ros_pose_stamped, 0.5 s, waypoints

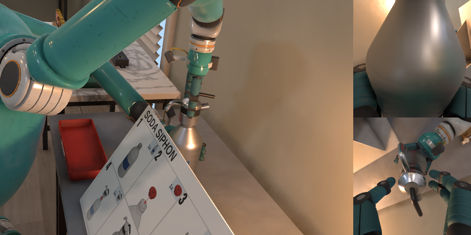R 418 -306 249, 0 -1 -100, 74 68 -1, 64, tips 0 -41 145, 12 40 147, -12 40 146. L 417 -338 110, -10 -99 -6, -99 10 1, 66, tips 0 48 144, 12 -34 145, -12 -35 145. Base. Camera -243 -839 646, 67 58 -46, 70 -70 15
right_pose: {position: {x: 0.4184, y: -0.3059, z: 0.2486}, orientation: {x: 0.403, y: 0.915, z: -0.005, w: 0.001}}
right_gripper: {position: 0.0643}
right_thumb: {thumb_x: 0.0000, thumb_y: -0.0413, thumb_z: 0.1450}
right_index: {index_x: 0.0115, index_y: 0.0401, index_z: 0.1469}
right_middle: {middle_x: -0.0115, middle_y: 0.0402, middle_z: 0.1463}
left_pose: {position: {x: 0.4169, y: -0.3382, z: 0.1096}, orientation: {x: 0.489, y: -0.538, z: 0.458, w: 0.511}}
left_gripper: {position: 0.0656}
left_thumb: {thumb_x: 0.0000, thumb_y: 0.0480, thumb_z: 0.1445}
left_index: {index_x: 0.0115, index_y: -0.0344, index_z: 0.1453}
left_middle: {middle_x: -0.0115, middle_y: -0.0351, middle_z: 0.1454}
base: {forward: 0.0000, left: 0.0000, turn_left: 0.000}

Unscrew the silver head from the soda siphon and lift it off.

right_pose: {position: {x: 0.4184, y: -0.3057, z: 0.2457}, orientation: {x: 0.402, y: 0.916, z: -0.004, w: 0.002}}
right_gripper: {position: 0.0542}
right_thumb: {thumb_x: 0.0000, thumb_y: -0.0363, thumb_z: 0.1450}
right_index: {index_x: 0.0115, index_y: 0.0351, index_z: 0.1459}
right_middle: {middle_x: -0.0115, middle_y: 0.0352, middle_z: 0.1463}
left_pose: {position: {x: 0.4179, y: -0.3375, z: 0.1097}, orientation: {x: 0.494, y: -0.538, z: 0.454, w: 0.510}}
left_gripper: {position: 0.0516}
left_thumb: {thumb_x: 0.0000, thumb_y: 0.0235, thumb_z: 0.1424}
left_index: {index_x: 0.0115, index_y: -0.0180, index_z: 0.1439}
left_middle: {middle_x: -0.0115, middle_y: -0.0163, middle_z: 0.1423}
base: {forward: 0.0004, left: -0.0004, turn_left: 0.000}
